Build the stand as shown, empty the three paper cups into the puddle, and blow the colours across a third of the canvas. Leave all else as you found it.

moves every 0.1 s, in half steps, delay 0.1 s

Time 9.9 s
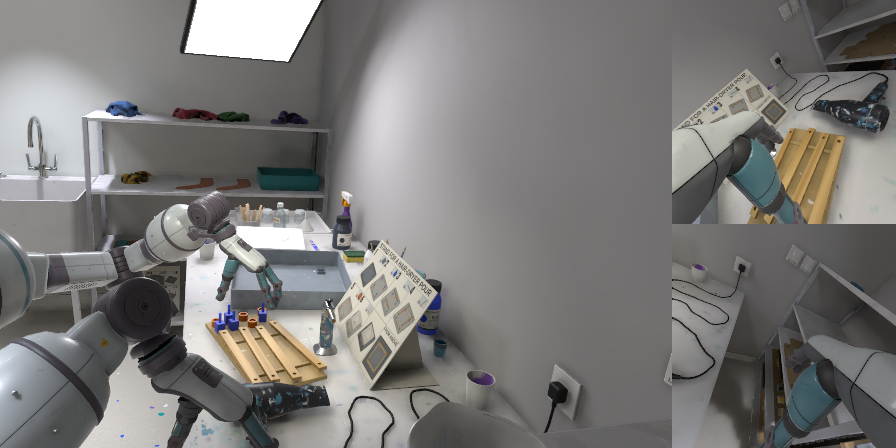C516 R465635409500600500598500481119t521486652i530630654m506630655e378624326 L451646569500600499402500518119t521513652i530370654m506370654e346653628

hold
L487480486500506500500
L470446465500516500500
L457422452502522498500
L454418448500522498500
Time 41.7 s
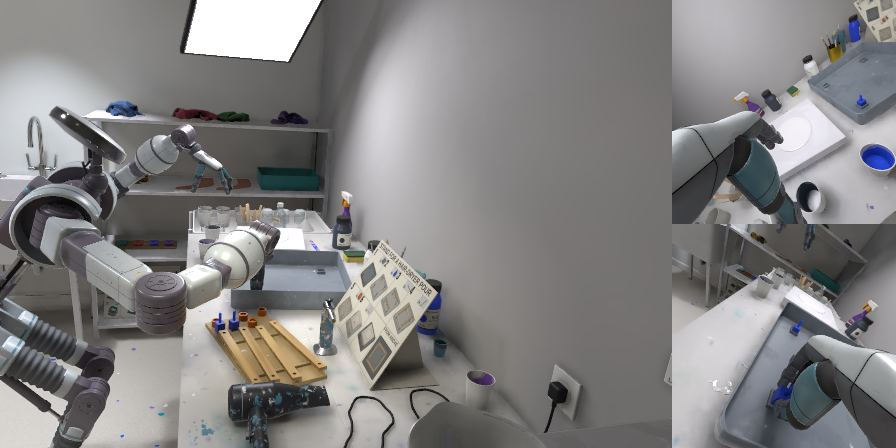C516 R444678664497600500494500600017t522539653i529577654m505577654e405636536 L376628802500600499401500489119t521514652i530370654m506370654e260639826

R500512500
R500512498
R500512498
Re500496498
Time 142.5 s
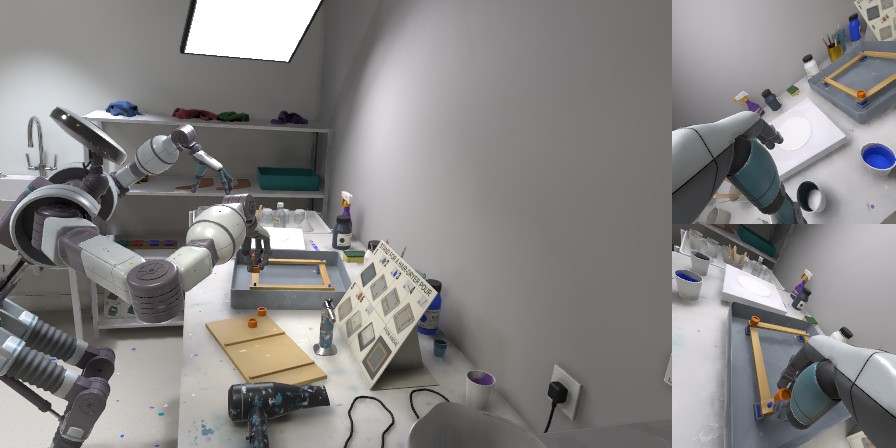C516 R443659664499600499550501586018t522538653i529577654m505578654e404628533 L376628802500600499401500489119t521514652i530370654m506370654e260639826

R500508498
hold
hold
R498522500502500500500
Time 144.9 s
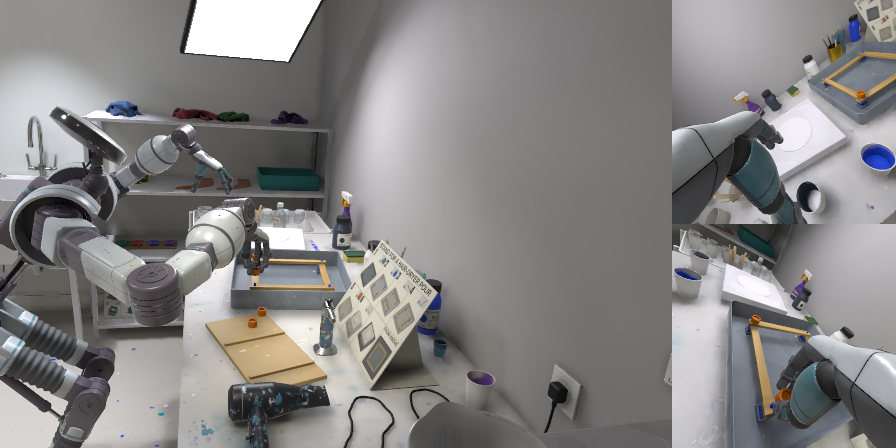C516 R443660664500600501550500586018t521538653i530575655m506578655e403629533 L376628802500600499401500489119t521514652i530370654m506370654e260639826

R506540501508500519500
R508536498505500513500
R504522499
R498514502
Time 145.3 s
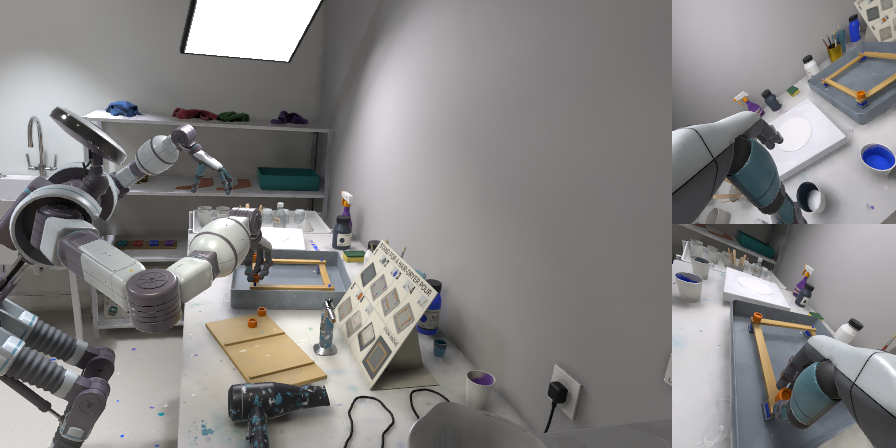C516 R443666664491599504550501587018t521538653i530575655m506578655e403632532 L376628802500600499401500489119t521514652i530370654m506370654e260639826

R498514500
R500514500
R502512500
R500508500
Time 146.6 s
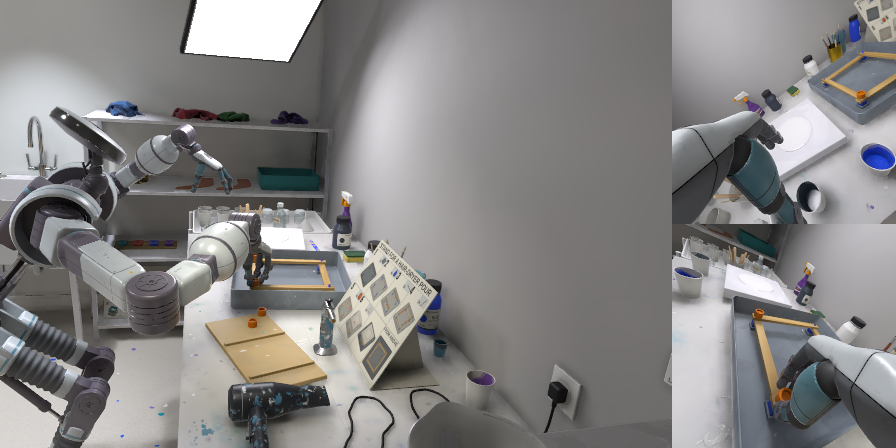C516 R443670664491600504550501586021t521536654i531577655m506579655e402634532 L376628802500600499401500489119t521514652i530370654m506370654e260639826

Rt500497500i500503500m500503500
Rt500493500i500509500m500507500
hold
Rt500497500i499505500m500503500
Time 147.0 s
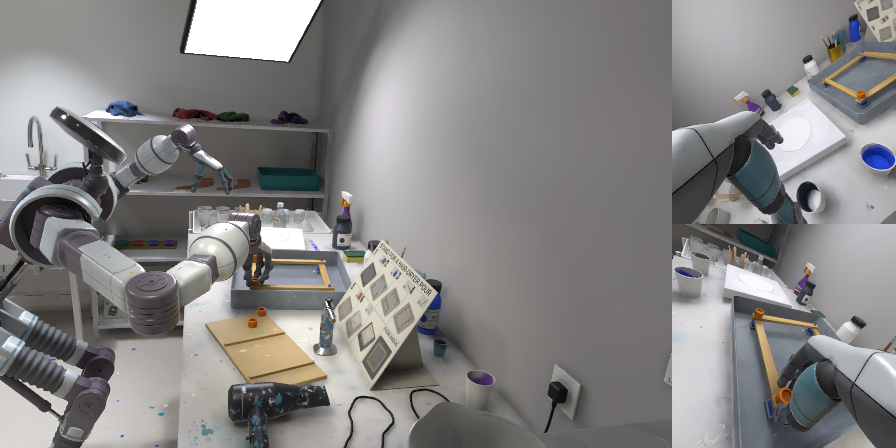C516 R443670664491600504550501586034t521530654i531584655m506585655e402634532 L376628802500600499401500489119t521514652i530370654m506370654e260639826

hold
hold
R500496500
R500484500e502488500
R500472500e502486500
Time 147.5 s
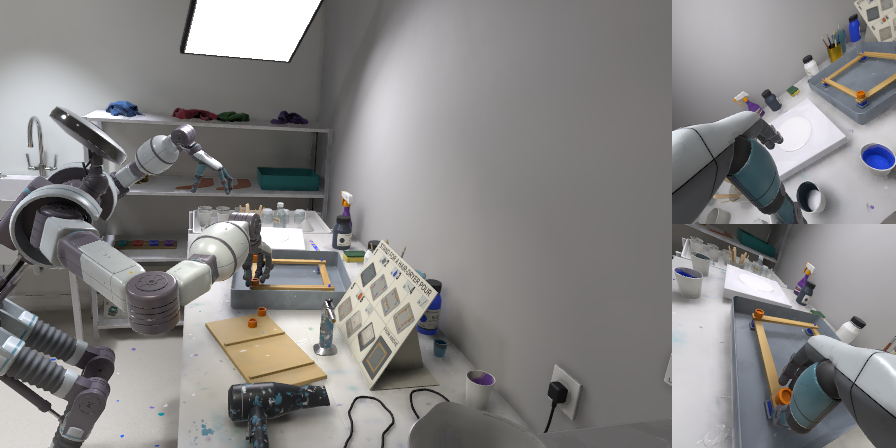C516 R443669664491600504550501586035t521530654i530585655m506585655e402634532 L376628802500600499401500489119t521514652i530370654m506370654e260639826

R503470504e505490503
R508476511e510492510
R519488525e522496526
R530498537e528502537
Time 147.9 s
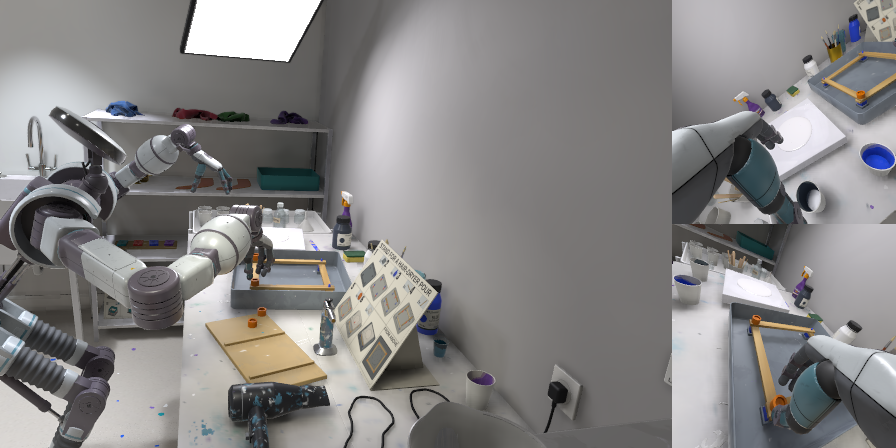C516 R445663667491600504550501586035t521530654i530585655m506585655e405631535 L376628802500600500401500489119t521514652i530370654m506370654e260639826

R522504528
R508508511
R500518500
R498528498
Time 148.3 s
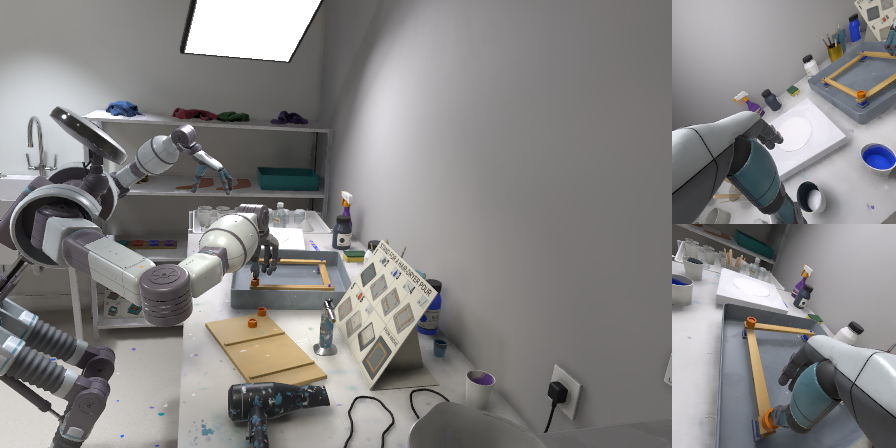C516 R448665671491600504550501587035t521530654i530585655m506585655e408632539 L376628802500600499401500489119t521514652i530370654m506370654e260639826

R500540498
R500542500
R500544500t500501500
R502540502502500502500
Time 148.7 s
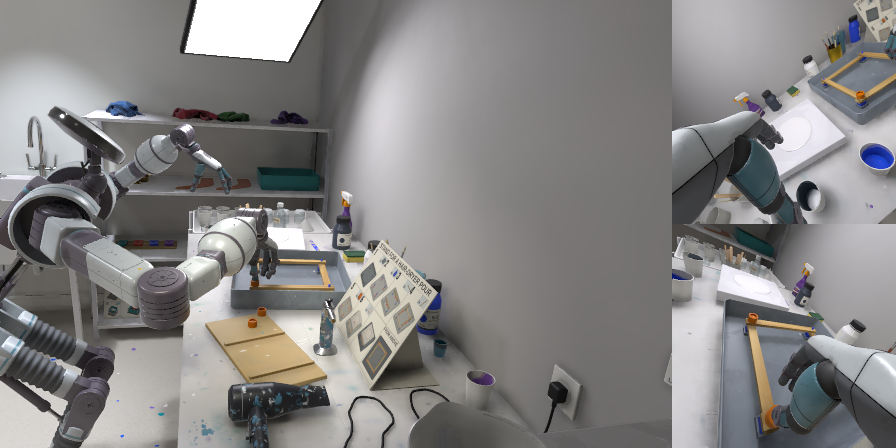C516 R447668670491600503550502586034t520531653i530585655m506585655e407634539 L375628802501600500401500489119t521514652i530370654m506370654e261639826

R504522501t501500501
R502504502
R500486500t501501501e494490489
R500474500t501501500
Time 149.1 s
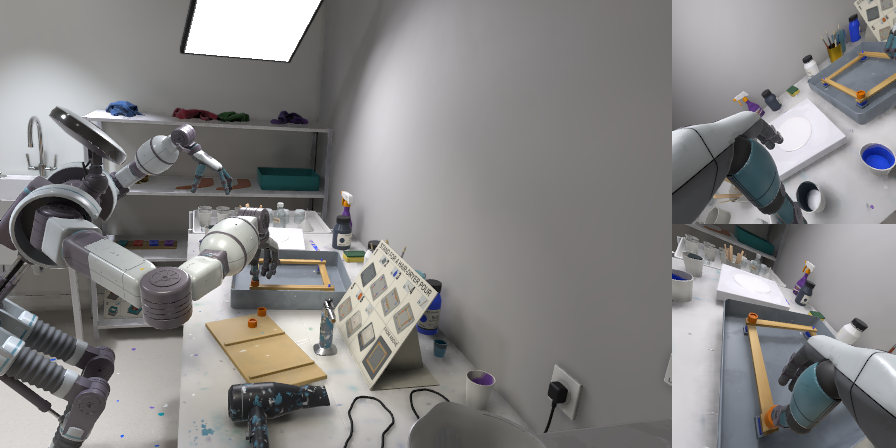C516 R448667671490599503550503586035t521530654i530585655m506585655e408633539 L376628802500600499401500489119t521514652i530370654m506370654e260639826

R500476498
hold
R500500500
hold
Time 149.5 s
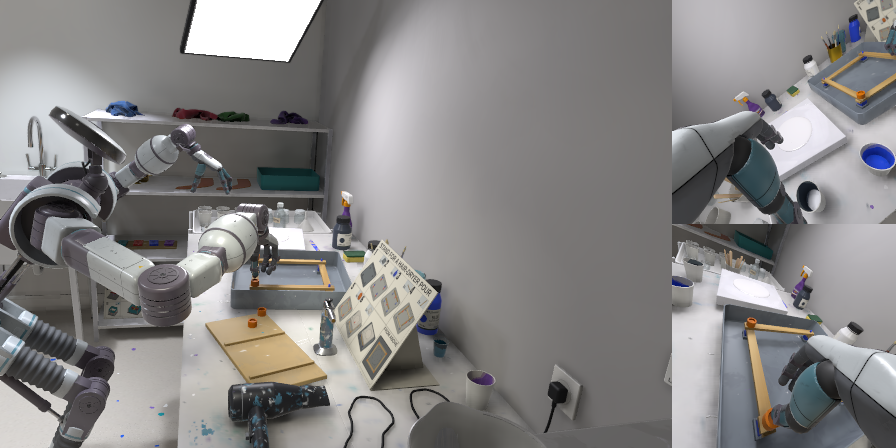C516 R448664670491599504550501586034t522531653i530585655m506585655e407632538 L376628802500600499401500489119t521514652i530370654m506370654e260639826

R500496500
R500474500
R500456492
R500468453498504498500
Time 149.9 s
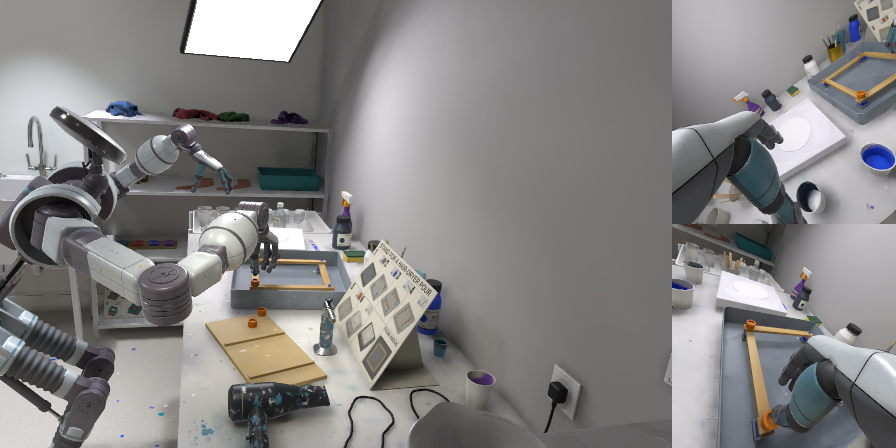C516 R448659670491599504550501586034t522531653i530585655m506585655e408630538 L376628802500600499401500489119t521514652i530370654m506370654e260639826

R502494412497508496500
R502510391497508495500e431490416
R501516389497508495500e426486418
R502518391497510496500e423488424
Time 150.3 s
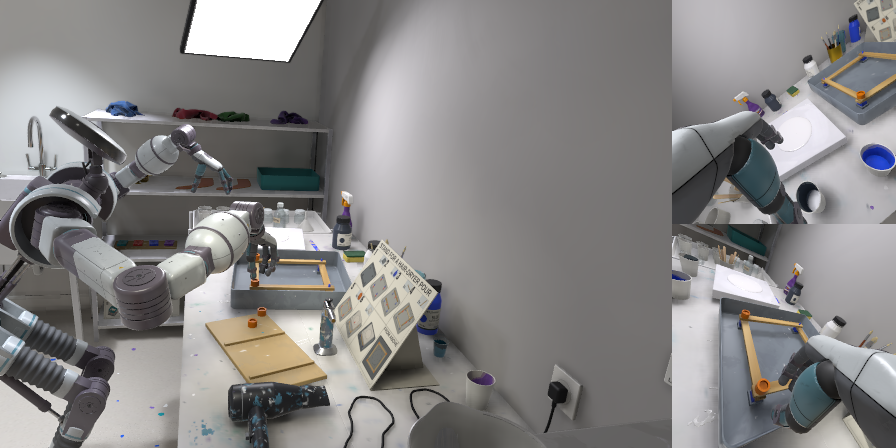C516 R448660649495600503555501583034t522531653i530585655m506585655e394628522 L376628801500600499401500489119t521514652i530370654m506370654e261639826

R502518393497510496500e420488429
R502516391497510496500e417486434
R502518391497510496500e416484438
R502524393497510496500e417482446
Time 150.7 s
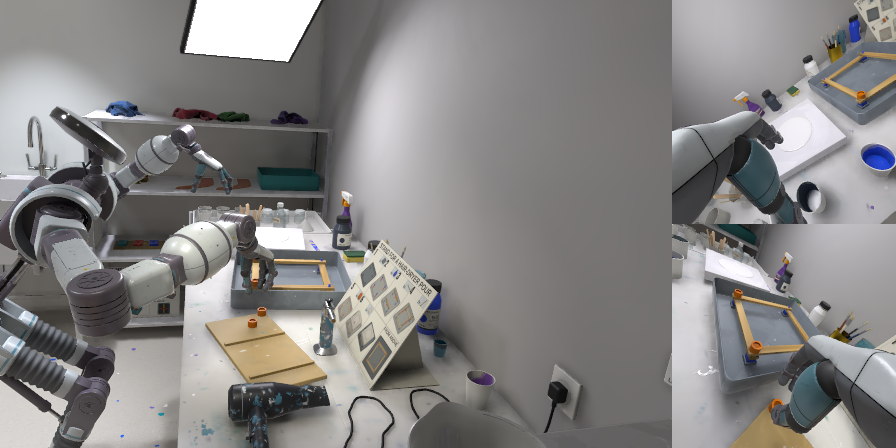C516 R449663628497600502561500579034t522531653i530585655m506585655e381626511 L376628802500600499401500489119t521514652i530370654m506370654e261639826

R500534404495508497500
R501546436
R501552473498502498500
R501534496
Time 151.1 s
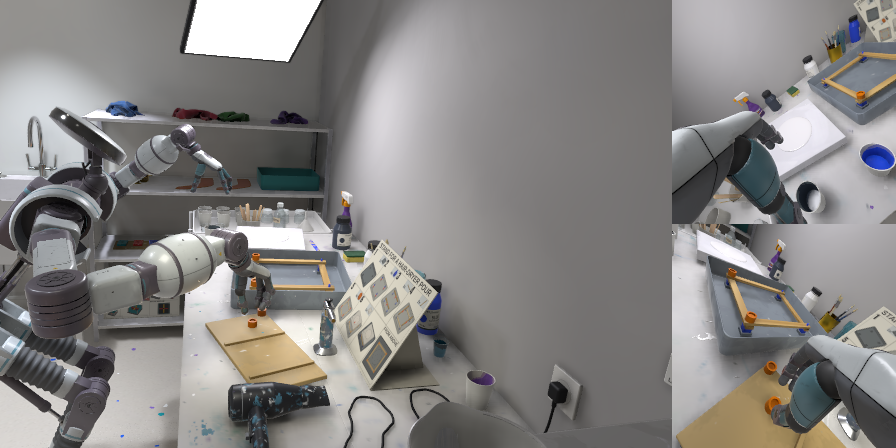C516 R449671611500600500565500576034t522531653i530585655m506585655e365623501 L376628802500600499401500489119t521514652i530370654m506370654e261639826

R500512502500500500500
hold
hold
R500510498
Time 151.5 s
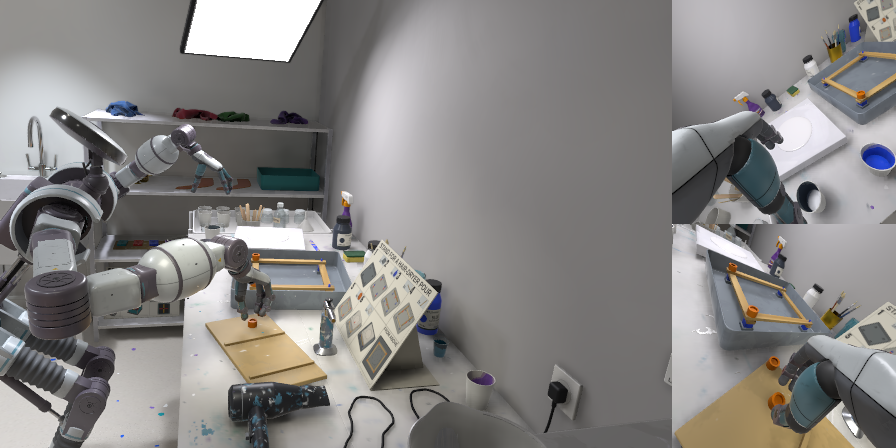C516 R449674611500600500565500576034t522531653i530585655m506585655e364623501 L376628802500600499401500489119t521514652i530370654m506370654e260639826

R500520498
R500528500
R500528500500500498500
R500518500
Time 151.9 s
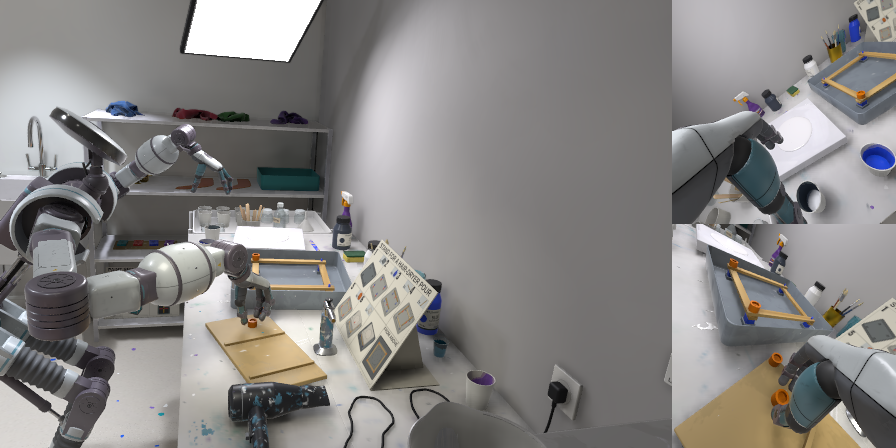C516 R449679611500600500565500576034t522531653i530585655m506585655e364624500 L376628802500600499401500489119t521514652i530370654m506370654e260639826

hold
R500500500
hold
Rt500502500i500497500m500498500
Rt500506500i500494500m500495500
Rm500495500
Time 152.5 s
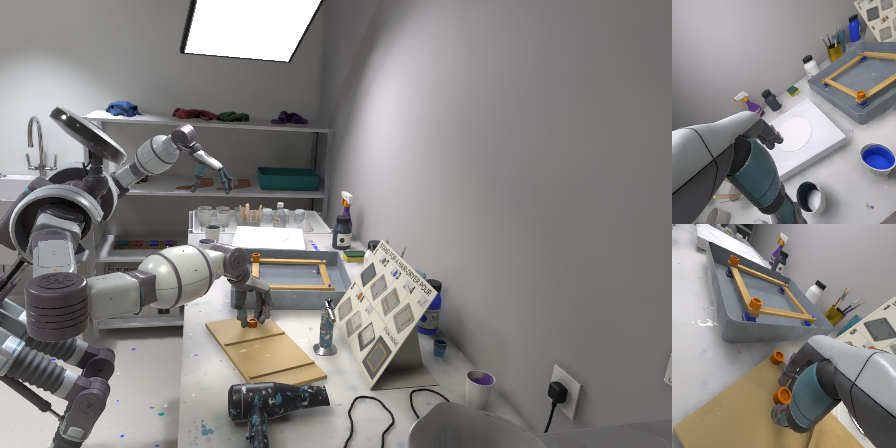C516 R449680611501600500565500576030t522533653i530583655m506583655e364624500 L376628802500600499401500489119t521514652i530370654m506370654e260639826

Rt499505500i500494500m500494500
Rt499505500i500494500m500494500
Rt500500499i500499500m500494500
Rt500502499i500497499m500499499
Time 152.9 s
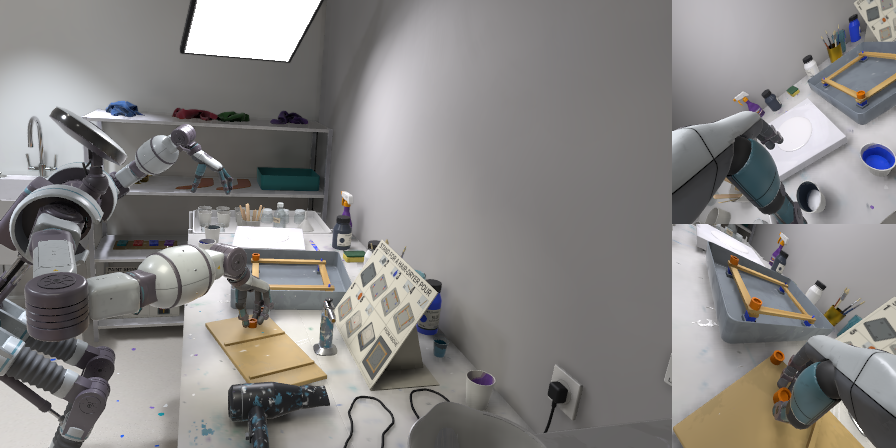C516 R449680611501600500565500576021t521536654i530578655m506578655e364624500 L376628802500600499401500489119t521514652i530370654m506370654e260639826

Rt501508498i500495498m500499499
Rt501513497i500492498m500498499
Rm500497499
R500496500i500492498
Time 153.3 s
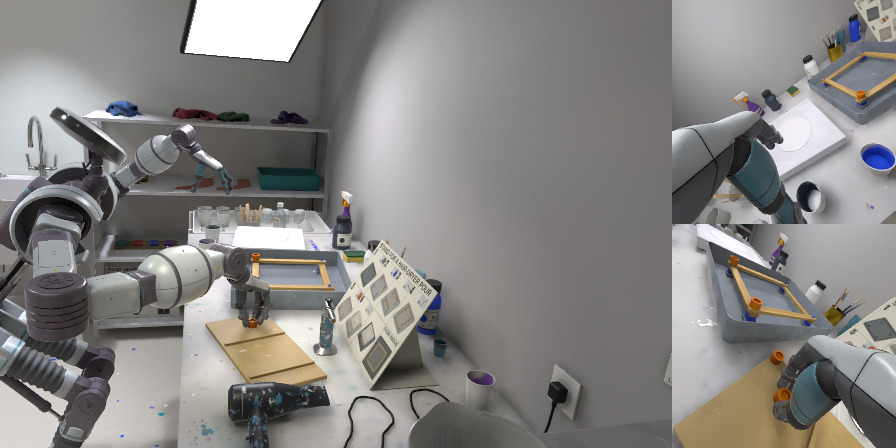C516 R449680611501600500565500576020t522538653i530577655m506577655e364624500 L376628802500600499401500489119t521514652i530370654m506370654e260639826

R498478500
R503458504m501496498
R521448524t500511497
R542452546
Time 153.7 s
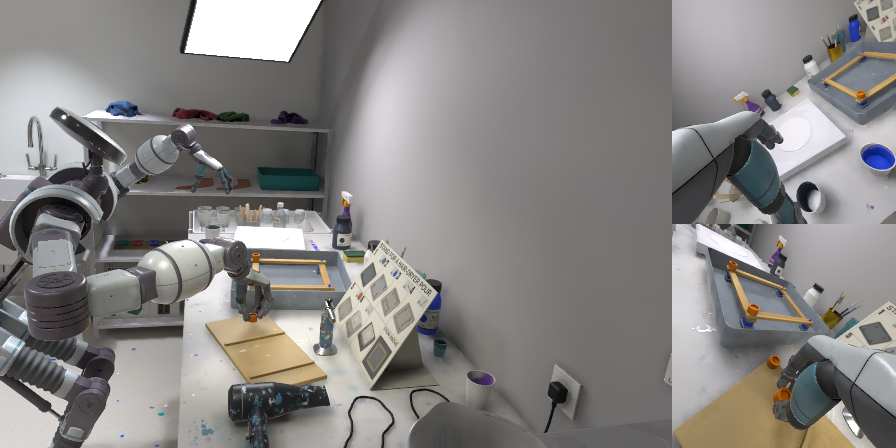C516 R451672613501600500565500576019t522538653i530577655m506577654e366624502 L376628802500600500401500489119t521514652i530370654m506370654e261639826

R558464563t501513497i499491497e582514550
R568476570e588514559
R568480572i499490497e587516566
R566484570t501515496m500495498e581516567
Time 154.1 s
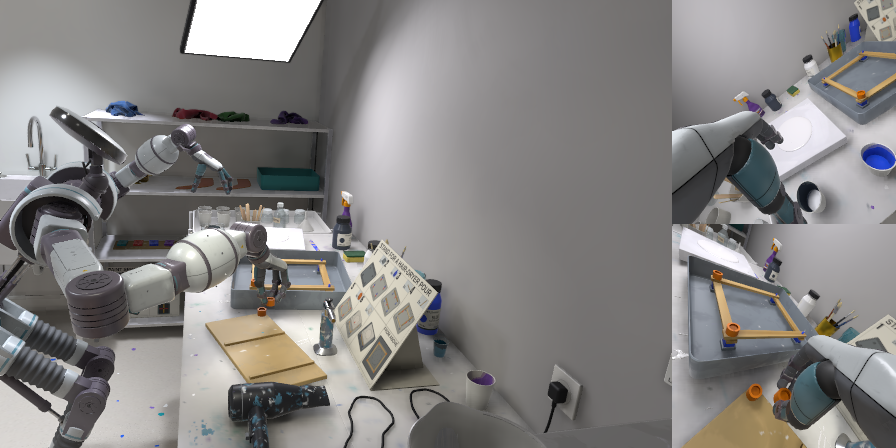C516 R462667625500600500565500576019t521538653i530577655m506577654e380626510 L376628802500600500401500489119t521514652i530370654m506370654e260639826

R566480572e575506566
R566482572
R566480572i500490497
R566482572
